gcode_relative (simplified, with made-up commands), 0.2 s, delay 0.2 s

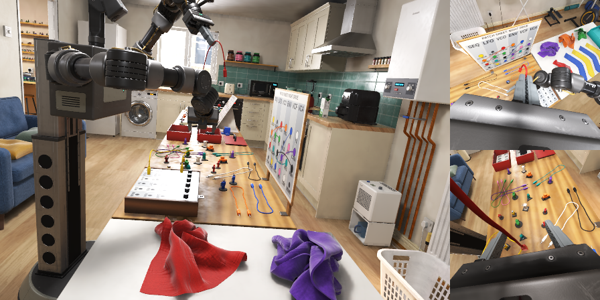R 524 -82 1008, -14 78 -61, 98 18 0, 80. L 538 -110 1331, 62 -35 -70, -50 -87 0, 2. Base. Camera 716 -1257 1215, -8 97 -23, 99 10 10

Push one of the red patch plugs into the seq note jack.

T1 G91 G1 X0.1 Y0.0 Z-0.4 A0.1 B0.1 C0.0 S34.9
T2 G91 G1 X0.0 Y0.0 Z0.0 A0.0 B0.0 C0.0 S0.0
